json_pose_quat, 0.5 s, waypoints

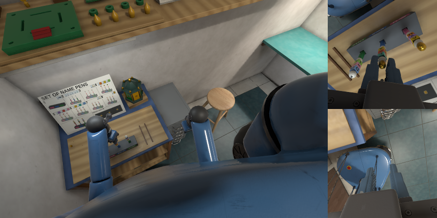R 312 -250 198, 10 0 -100, 0 -100 0, 28. L 409 157 170, 0 0 -100, 56 83 0, 17. Base. Camera 93 -24 927, 47 -18 -87, -35 -94 0
{"right": {"position": [0.312, -0.250, 0.198], "rotation": [0.000, -0.999, 0.001, -0.049], "gripper": 0.028}, "left": {"position": [0.409, 0.157, 0.170], "rotation": [0.002, -0.294, -0.956, 0.000], "gripper": 0.017}, "base": [0.000, 0.000, 0.000]}

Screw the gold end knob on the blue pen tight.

{"left": {"position": [0.408, 0.157, 0.171], "rotation": [0.002, -0.192, -0.981, 0.000], "gripper": 0.009}}
